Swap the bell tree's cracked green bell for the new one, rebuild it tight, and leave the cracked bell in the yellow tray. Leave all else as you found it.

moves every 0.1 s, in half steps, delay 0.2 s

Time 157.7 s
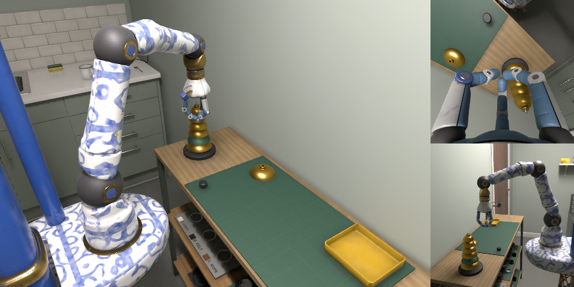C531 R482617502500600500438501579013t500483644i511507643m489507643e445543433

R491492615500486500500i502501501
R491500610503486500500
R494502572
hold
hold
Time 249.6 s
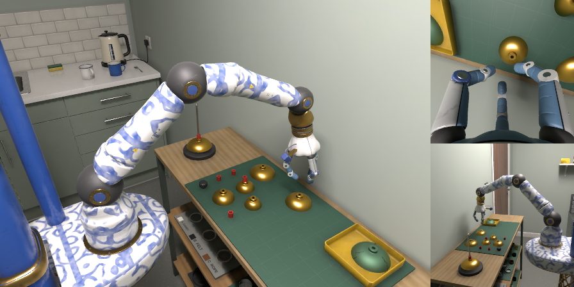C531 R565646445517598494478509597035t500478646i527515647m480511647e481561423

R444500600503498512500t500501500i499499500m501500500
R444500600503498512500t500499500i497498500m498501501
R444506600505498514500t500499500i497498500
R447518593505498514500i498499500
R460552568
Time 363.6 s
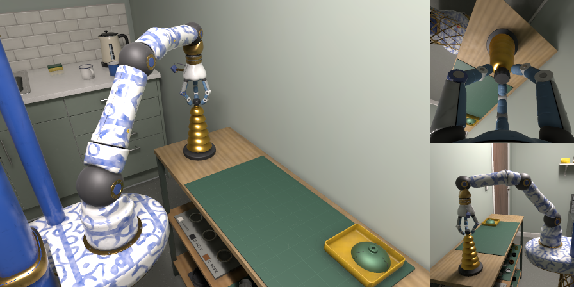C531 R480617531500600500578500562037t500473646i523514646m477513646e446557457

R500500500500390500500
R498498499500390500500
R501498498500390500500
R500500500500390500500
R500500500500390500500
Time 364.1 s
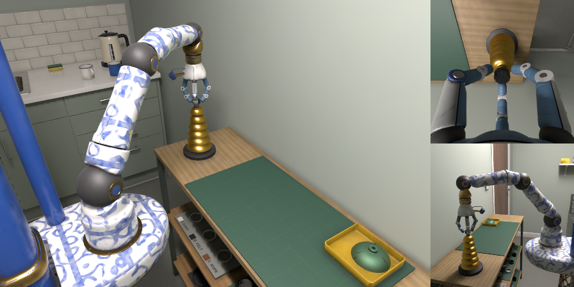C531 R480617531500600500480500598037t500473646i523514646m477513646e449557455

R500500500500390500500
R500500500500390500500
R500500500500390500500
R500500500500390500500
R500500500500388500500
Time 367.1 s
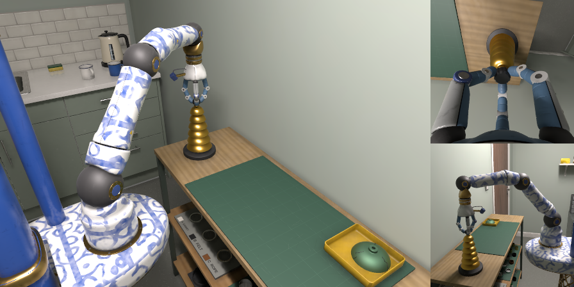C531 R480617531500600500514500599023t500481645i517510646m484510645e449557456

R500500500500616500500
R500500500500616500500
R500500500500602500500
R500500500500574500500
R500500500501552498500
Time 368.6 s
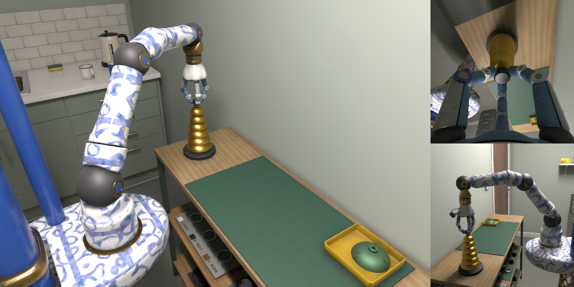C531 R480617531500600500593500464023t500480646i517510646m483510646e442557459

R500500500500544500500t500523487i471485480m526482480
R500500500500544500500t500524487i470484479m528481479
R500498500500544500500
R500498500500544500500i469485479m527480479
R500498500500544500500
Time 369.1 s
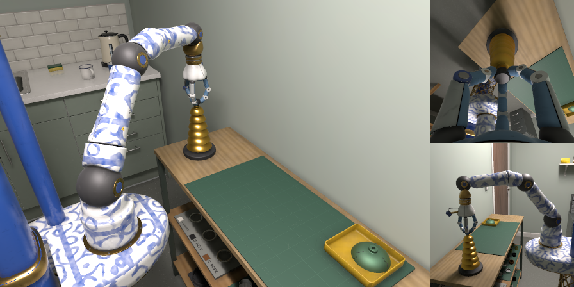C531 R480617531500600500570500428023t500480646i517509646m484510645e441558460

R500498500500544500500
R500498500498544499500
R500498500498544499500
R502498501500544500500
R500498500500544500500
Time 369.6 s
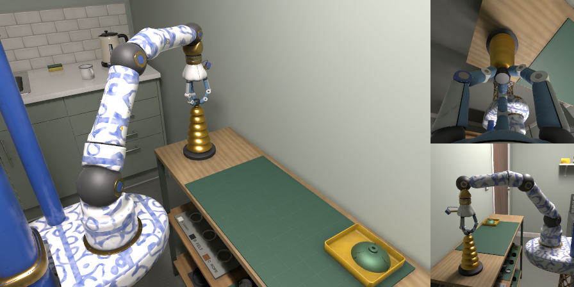C531 R480617531500600500541500409023t500480646i517509646m484510645e440558460

R500498500500546500500
R502498501500540500500
R503498500500528500500i468487479m525478479
R503498500500518500500
R503498500500516500500
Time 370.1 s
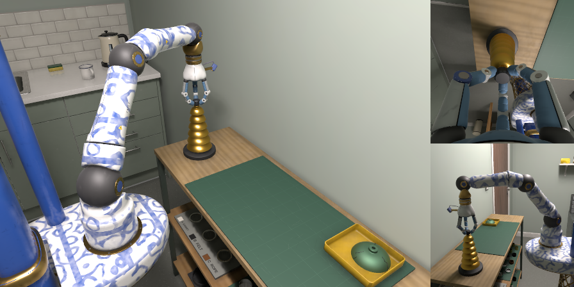C531 R479617531500600500504500400023t500481646i518509646m484511645e438559461

R503498500500516500500
R503498500500516500500i467488479
R503498500501514498500
R503498500501516498500
R503498500500516500500
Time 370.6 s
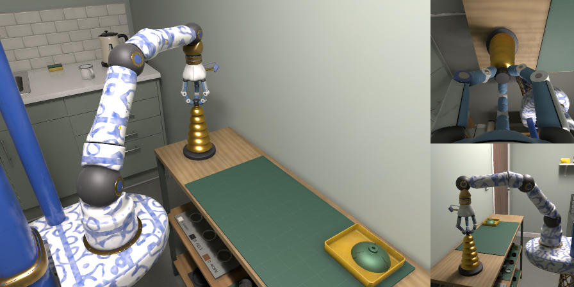C531 R479617531500600500492500400023t500481645i518509646m484511645e438559461

R503498500500516500500
R503498500500516500500i466489478m525477479
R503498500500516500500
R503498500500512500500
R503498500500508500500
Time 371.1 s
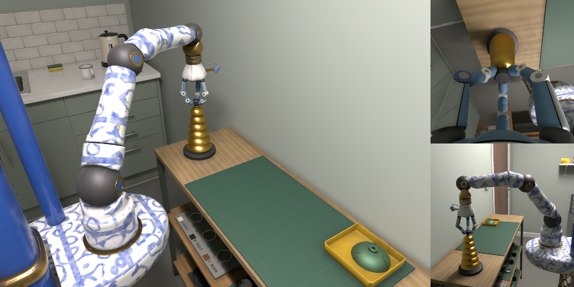C531 R479617531500600500479500402023t500481645i518509646m484511645e437559462

Ri466490478m524476479
R500500500500500500500
hold
hold
hold
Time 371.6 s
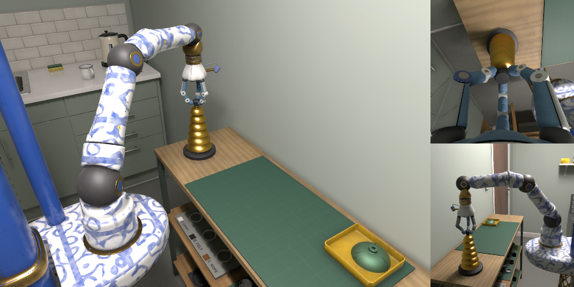C531 R479617531500600500476500403023t500481645i518509646m484510645e437559462

hold
Rt501521488i469488480m525480480
Rt500510495i485495493m511490493
Rt500499500i499500500m500500501
Ri500501500m499500500
Rt500499500i500501500m498500500
Rt500499500i501501500m498500500
Rt500497500i502502500m497501500
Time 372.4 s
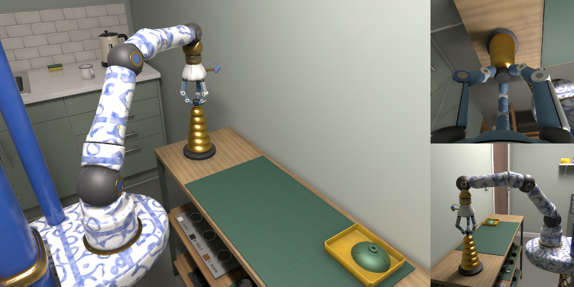C531 R479617531500600500476500403027t500478646i520509646m483512646e437559462

Rt500489500i509506500m490504500
Rt500488500i510507500m489505500
Ri507506500
Ri503503500
hold
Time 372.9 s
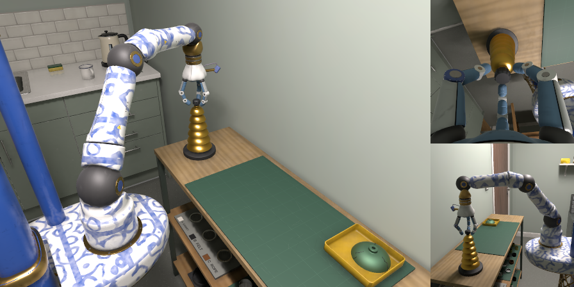C531 R479617531500600500475500403048t500467646i528516647m473516646e437559462

R501498498t500498501i502501500m498501500
R500468497t500493501i506504500m493504500
R498424496t500488500i511506500m489506500
R489408475t500487500i511507500m488507500
R477420446
R465436422m496502500
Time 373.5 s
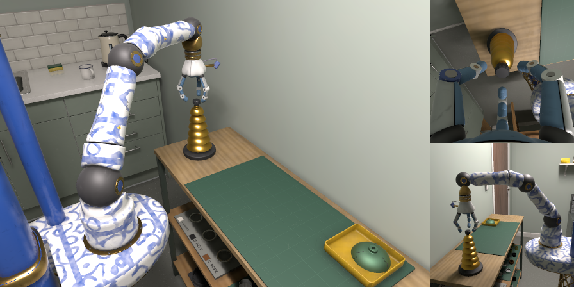C531 R479610531500600500475500403066t500459647i535520647m465521646e438559461

R459448413i502501500
R470470433
R486488468
hold
R499500502
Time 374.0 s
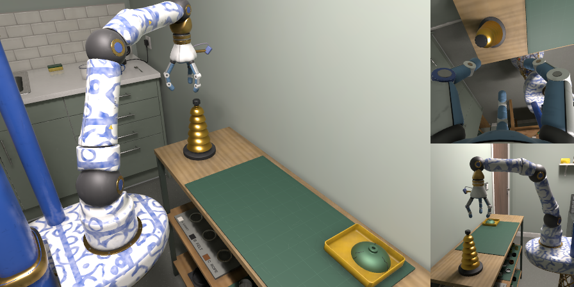C531 R472595513500600501475501403083t500450647i543525647m457525646e431546444

hold
hold
hold
hold
hold
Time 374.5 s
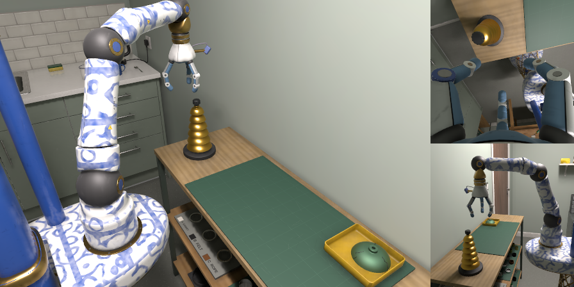C531 R471595513500600500475500403083t500450647i543525647m457525646e431545444

hold
hold
hold
hold
hold
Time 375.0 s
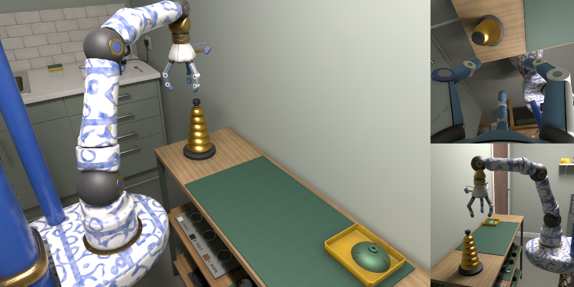C531 R471595513500600500475500403083t500450647i543525647m457525646e431545444

done
